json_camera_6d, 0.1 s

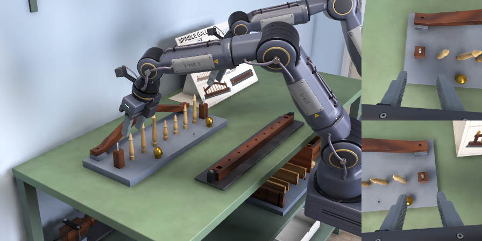R 118 -141 1615, -31 74 60, 61 -34 72, 44. L -136 22 1307, -30 74 60, 61 -34 72, 45. Base. Camera 725, -1 -91 -42
{"right": {"position": [0.118, -0.141, 1.615], "rotation": [-0.732, -0.588, 0.344, 0.608, -0.336, 0.719], "gripper": 0.044}, "left": {"position": [-0.136, 0.022, 1.307], "rotation": [-0.734, -0.584, 0.347, 0.609, -0.339, 0.717], "gripper": 0.045}, "base": [0.000, 0.000, 0.000]}

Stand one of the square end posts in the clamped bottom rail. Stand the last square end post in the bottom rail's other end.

{"right": {"position": [0.091, -0.135, 1.643], "rotation": [-0.702, -0.650, 0.292, 0.608, -0.333, 0.720], "gripper": 0.044}, "left": {"position": [-0.172, 0.030, 1.335], "rotation": [-0.704, -0.645, 0.295, 0.609, -0.336, 0.719], "gripper": 0.045}, "base": [0.000, 0.000, 0.000]}
